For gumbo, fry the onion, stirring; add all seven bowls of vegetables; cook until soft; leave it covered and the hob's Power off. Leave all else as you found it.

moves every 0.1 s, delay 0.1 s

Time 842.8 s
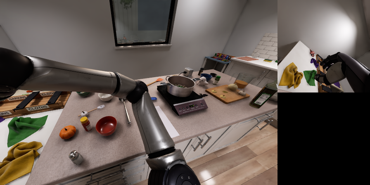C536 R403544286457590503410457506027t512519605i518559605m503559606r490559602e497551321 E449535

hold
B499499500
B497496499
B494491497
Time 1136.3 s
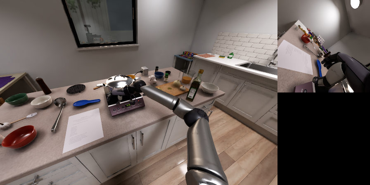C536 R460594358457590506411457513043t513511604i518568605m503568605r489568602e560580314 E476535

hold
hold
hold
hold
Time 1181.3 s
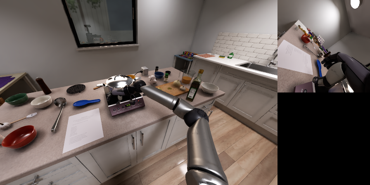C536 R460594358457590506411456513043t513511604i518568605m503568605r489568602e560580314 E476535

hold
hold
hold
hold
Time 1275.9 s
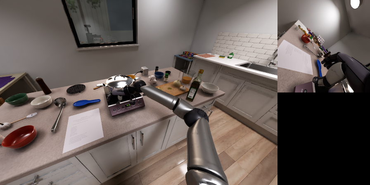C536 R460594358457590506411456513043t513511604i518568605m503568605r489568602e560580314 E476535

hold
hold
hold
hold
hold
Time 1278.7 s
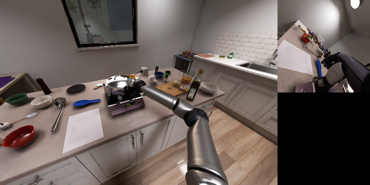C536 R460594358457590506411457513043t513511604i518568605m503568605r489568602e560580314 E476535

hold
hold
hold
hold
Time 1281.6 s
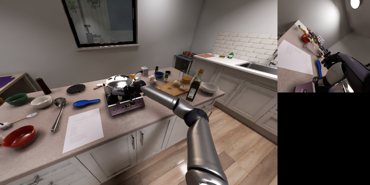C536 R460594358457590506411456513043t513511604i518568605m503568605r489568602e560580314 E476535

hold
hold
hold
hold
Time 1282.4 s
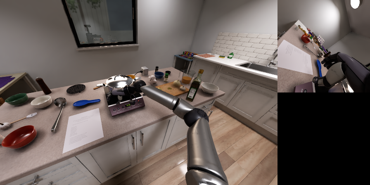C536 R460594358457590506411456513043t513511604i518568605m503568605r489568602e560580314 E476535

hold
hold
hold
hold
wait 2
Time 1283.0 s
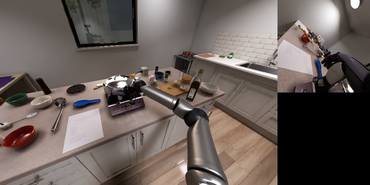C536 R460594358457590506411457513043t513511604i518568605m503568605r489568602e560580314 E476535

hold
hold
hold
hold
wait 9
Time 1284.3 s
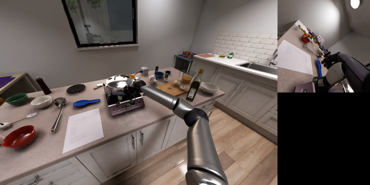C536 R460594358457590506411457513043t513511604i518568605m503568605r489568602e560580314 E476535

hold
hold
hold
hold
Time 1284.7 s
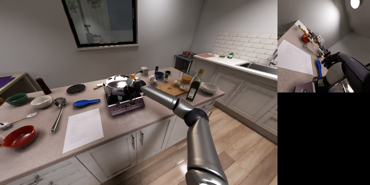C536 R460594358457590506411457513043t513511604i518568605m503568605r489568602e560580314 E476535

hold
hold
hold
hold
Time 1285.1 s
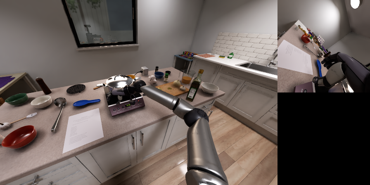C536 R460594358457590506411457513043t513511604i518568605m503568605r489568602e560580314 E476535

hold
hold
hold
hold
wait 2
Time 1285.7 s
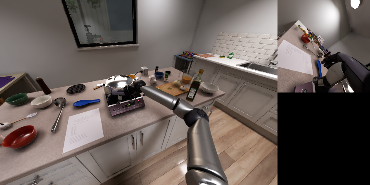C536 R460594358457590506411457513043t513511604i518568605m503568605r489568602e560580314 E476535

hold
hold
hold
hold
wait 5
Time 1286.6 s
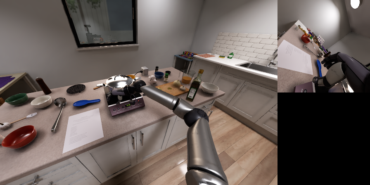C536 R460594358457590506411456513043t513511604i518568605m503568605r489568602e560580314 E476535

hold
hold
hold
hold
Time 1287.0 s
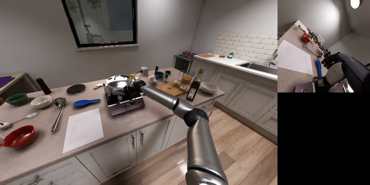C536 R460594358457590506411456513043t513511604i518568605m503568605r489568602e560580314 E476535

hold
hold
hold
hold
hold
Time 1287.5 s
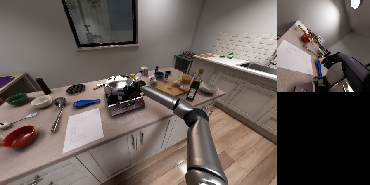C536 R460594358457590506411457513043t513511604i518568605m503568605r489568602e560580314 E476535

hold
hold
hold
hold
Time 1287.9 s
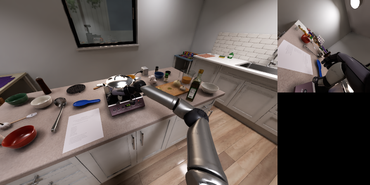C536 R460594358457590506411457513043t513511604i518568605m503568605r489568602e560580314 E476535

hold
hold
hold
hold
hold
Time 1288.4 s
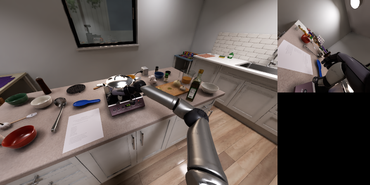C536 R460594358457590506411456513043t513511604i518568605m503568605r489568602e560580314 E476535

hold
hold
hold
hold
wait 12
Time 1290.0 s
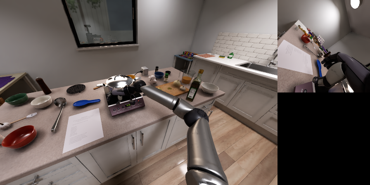C536 R460594358457590506411456513043t513511604i518568605m503568605r489568602e560580314 E476535

hold
hold
hold
hold
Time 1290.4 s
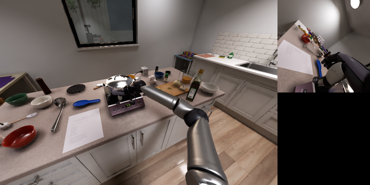C536 R460594358457590506411457513043t513511604i518568605m503568605r489568602e560580314 E476535

hold
hold
hold
hold
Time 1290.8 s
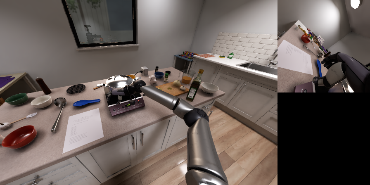C536 R460594358457590506411457513043t513511604i518568605m503568605r489568602e560580314 E476535

hold
hold
hold
hold
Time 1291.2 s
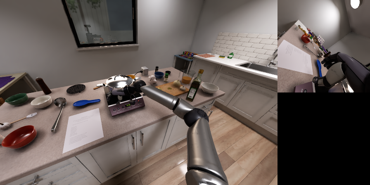C536 R460594358457590506411457513043t513511604i518568605m503568605r489568602e560580314 E476535

hold
hold
hold
hold
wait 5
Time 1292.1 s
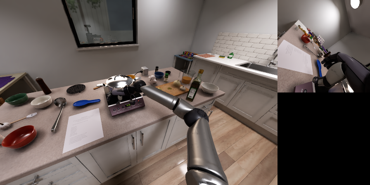C536 R460594358457590506411456513043t513511604i518568605m503568605r489568602e560580314 E476535

hold
hold
hold
hold
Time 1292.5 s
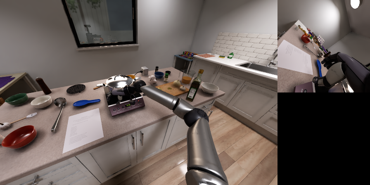C536 R460594358457590506411457513043t513511604i518568605m503568605r489568602e560580314 E476535

hold
hold
hold
hold
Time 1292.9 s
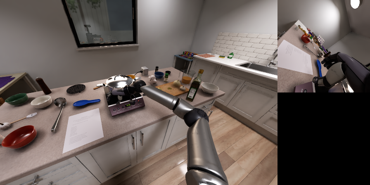C536 R460594358457590506411457513043t513511604i518568605m503568605r489568602e560580314 E476535

hold
hold
hold
hold
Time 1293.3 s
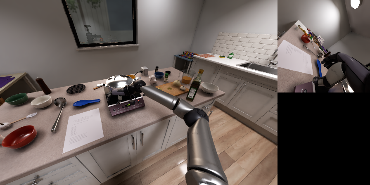C536 R460594358457590506411457513043t513511604i518568605m503568605r489568602e560580314 E476535

hold
hold
hold
hold
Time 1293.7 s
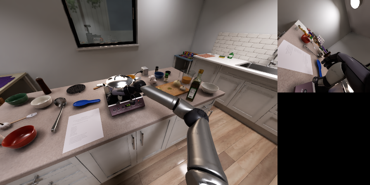C536 R460594358457590506411456513043t513511604i518568605m503568605r489568602e560580314 E476535

hold
hold
hold
hold
hold
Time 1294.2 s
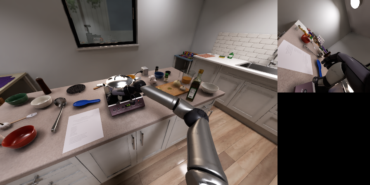C536 R460594358457590506411456513043t513511604i518568605m503568605r489568602e560580314 E476535

hold
hold
hold
hold
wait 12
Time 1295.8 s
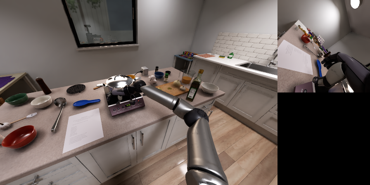C536 R460594358457590506411456513043t513511604i518568605m503568605r489568602e560580314 E476535

hold
hold
hold
hold
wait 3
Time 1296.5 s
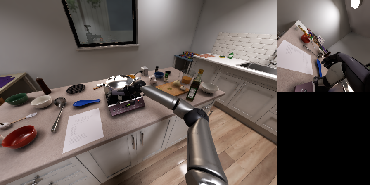C536 R460594358457590506411457513043t513511604i518568605m503568605r489568602e560580314 E476535

hold
hold
hold
hold
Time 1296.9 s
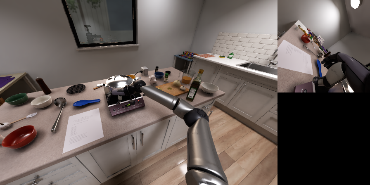C536 R460594358457590506411457513043t513511604i518568605m503568605r489568602e560580314 E476535

hold
hold
hold
hold
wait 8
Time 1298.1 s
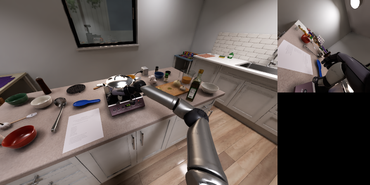C536 R460594358457590506411457513043t513511604i518568605m503568605r489568602e560580314 E476535

hold
hold
hold
hold
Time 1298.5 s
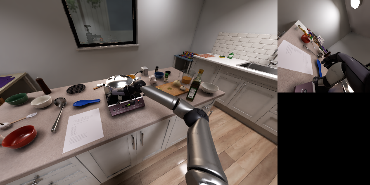C536 R460594358457590506411457513043t513511604i518568605m503568605r489568602e560580314 E476535

hold
hold
hold
hold
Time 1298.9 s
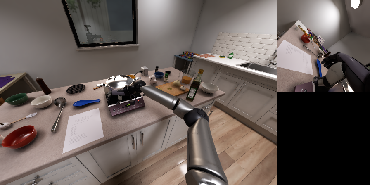C536 R460594358457590506411457513043t513511604i518568605m503568605r489568602e560580314 E476535

hold
hold
hold
hold
hold
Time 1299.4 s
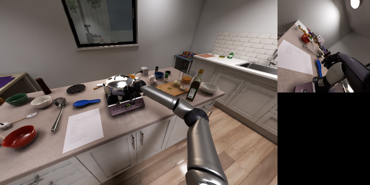C536 R460594358457590506411456513043t513511604i518568605m503568605r489568602e560580314 E476535

hold
hold
hold
hold
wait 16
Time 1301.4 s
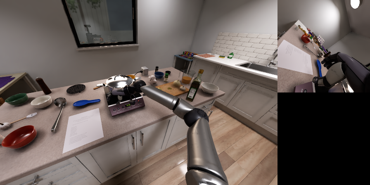C536 R460594358457590506411457513043t513511604i518568605m503568605r489568602e560580314 E476535

hold
hold
hold
hold
hold
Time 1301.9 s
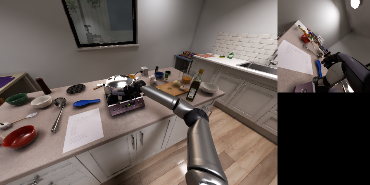C536 R460594358457590506411456513043t513511604i518568605m503568605r489568602e560580314 E476535

hold
hold
hold
hold
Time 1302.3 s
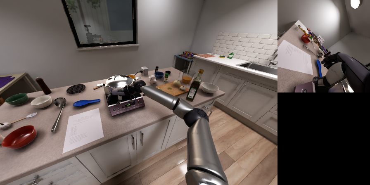C536 R460594358457590506411456513043t513511604i518568605m503568605r489568602e560580314 E476535

hold
hold
hold
hold
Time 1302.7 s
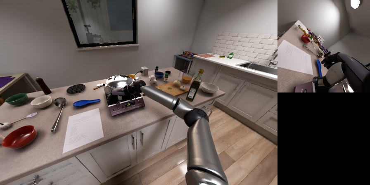C536 R460594358457590506411457513043t513511604i518568605m503568605r489568602e560580314 E476535

hold
hold
hold
hold
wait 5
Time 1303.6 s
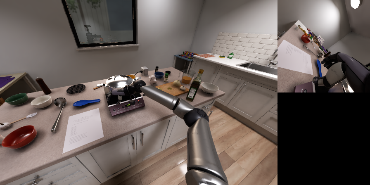C536 R460594358457590506411456513043t513511604i518568605m503568605r489568602e560580314 E476535

hold
hold
hold
hold
hold
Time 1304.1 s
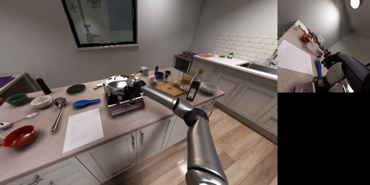C536 R460594358457590506411456513043t513511604i518568605m503568605r489568602e560580314 E476535

hold
hold
hold
hold
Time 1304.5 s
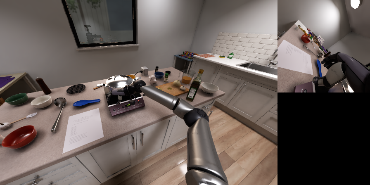C536 R460594358457590506411456513043t513511604i518568605m503568605r489568602e560580314 E476535

hold
hold
hold
hold
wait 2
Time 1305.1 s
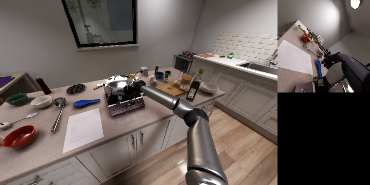C536 R460594358457590506411456513043t513511604i518568605m503568605r489568602e560580314 E476535

hold
hold
hold
hold
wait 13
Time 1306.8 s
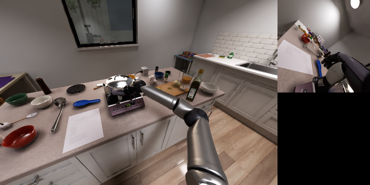C536 R460594358457590506411456513043t513511604i518568605m503568605r489568602e560580314 E476535

hold
hold
hold
hold
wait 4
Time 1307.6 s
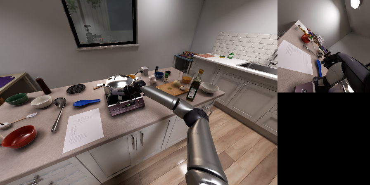C536 R460594358457590506411456513043t513511604i518568605m503568605r489568602e560580314 E476535

hold
hold
hold
hold
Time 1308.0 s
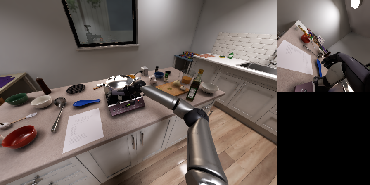C536 R460594358457590506411456513043t513511604i518568605m503568605r489568602e560580314 E476535

hold
hold
hold
hold
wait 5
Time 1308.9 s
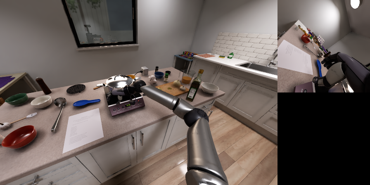C536 R460594358457590506411456513043t513511604i518568605m503568605r489568602e560580314 E476535

hold
hold
hold
hold
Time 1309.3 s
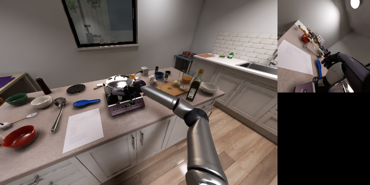C536 R460594358457590506411456513043t513511604i518568605m503568605r489568602e560580314 E476535

hold
hold
hold
hold
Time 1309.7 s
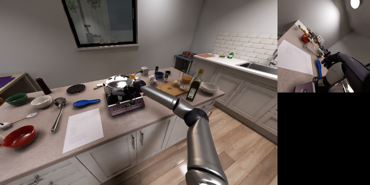C536 R460594358457590506411456513043t513511604i518568605m503568605r489568602e560580314 E476535

hold
hold
hold
hold
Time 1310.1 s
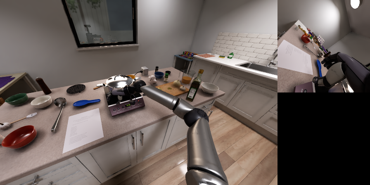C536 R460594358457590506411456513043t513511604i518568605m503568605r489568602e560580314 E476535

hold
hold
hold
hold
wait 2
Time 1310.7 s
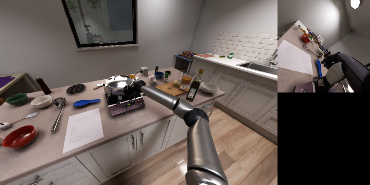C536 R460594358457590506411457513043t513511604i518568605m503568605r489568602e560580314 E476535

hold
hold
hold
hold
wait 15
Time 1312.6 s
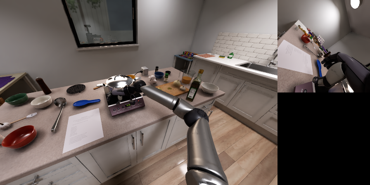C536 R460594358457590506411456513043t513511604i518568605m503568605r489568602e560580314 E476535

hold
hold
hold
hold
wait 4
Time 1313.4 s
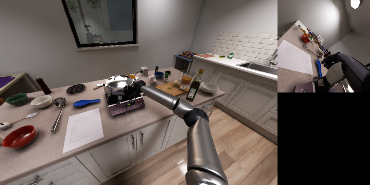C536 R460594358457590506411456513043t513511604i518568605m503568605r489568602e560580314 E476535

hold
hold
hold
hold
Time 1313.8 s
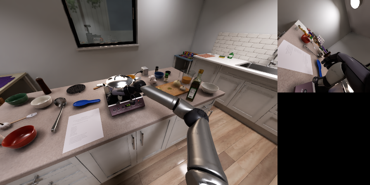C536 R460594358457590506411456513043t513511604i518568605m503568605r489568602e560580314 E476535

hold
hold
hold
hold
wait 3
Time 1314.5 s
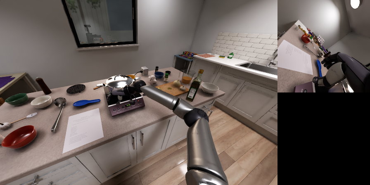C536 R460594358457590506411456513043t513511604i518568605m503568605r489568602e560580314 E476535

hold
hold
hold
hold
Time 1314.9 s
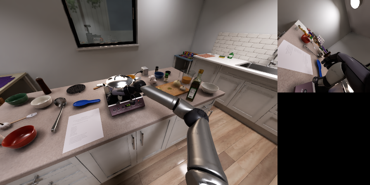C536 R460594358457590506411456513043t513511604i518568605m503568605r489568602e560580314 E476535

hold
hold
hold
hold
